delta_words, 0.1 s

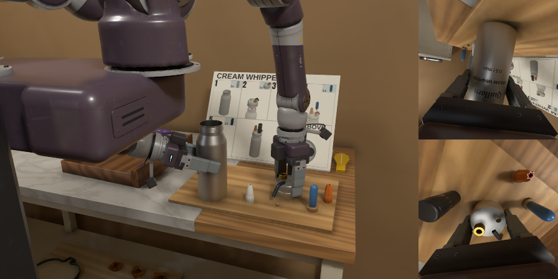R 193 410 804, 0 100 0, 33 0 -94, 69. L -3 340 806, 93 33 16, -17 0 99, 76. Base. Camera 447, -1 33 94, 100 2 0

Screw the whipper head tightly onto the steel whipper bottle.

R left 3 up 23 close 10 L right 0 tipaway 0 close 10 B500500500
